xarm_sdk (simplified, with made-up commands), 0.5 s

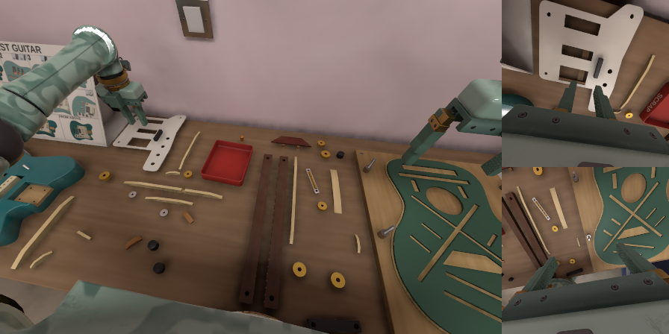R 393 -265 1120, 0 0 -100, 0 -100 0, 110. L 568 449 963, 0 0 -100, 3 -100 0, 32. Base. Head 10 52. Camera 143 14 1360, 61 11 -79, 17 -98 0
right.set_servo_cartesian([393.2, -264.6, 1120.4, 180.0, 0.1, 0.0])
right.set_gripper_position(850)
left.set_servo_cartesian([568.5, 449.0, 963.4, -179.8, 0.1, 1.5])
left.set_gripper_position(247)
base.move(0.0, 0.0, 0.0)
head.move(10.0, 52.0)

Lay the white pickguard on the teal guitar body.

right.set_servo_cartesian([393.0, -265.2, 1120.3, 180.0, 0.0, 0.0])
left.set_servo_cartesian([568.4, 448.6, 963.7, -179.8, 0.1, 1.5])
base.move(18.9, -13.6, 0.0)
head.move(9.9, 52.0)
